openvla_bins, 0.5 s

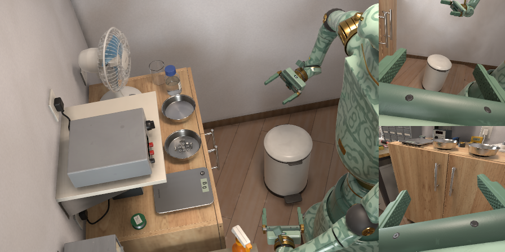R 377 -148 1944, -81 53 -23, -58 -73 35, 110. L 330 307 1597, 8 -69 72, 98 -6 -17, 110. Camera 1440, -12 -65 -75

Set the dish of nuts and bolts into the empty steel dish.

129 132 132 128 128 128 255 128 132 132 128 128 128 255
